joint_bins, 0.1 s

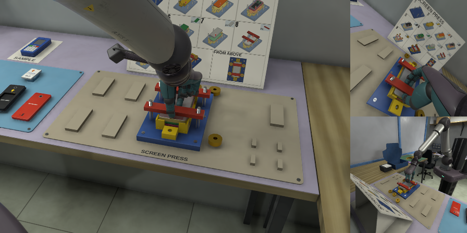R joints 12 22 16 112 44 17 -68, 536 82 64, 1 2 -100, 87 49 2, 27, tips 14 27 124, 24 68 125, 6 69 125, -10 43 56, -22 41 51. Torso joints 613. Camera 105 -317 503, 58 53 -62, 68 -73 2

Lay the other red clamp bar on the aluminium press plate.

126 123 123 126 122 136 135 79 128 126 128 128 128 128 128 128 128 128 128 129 128 128 128 128
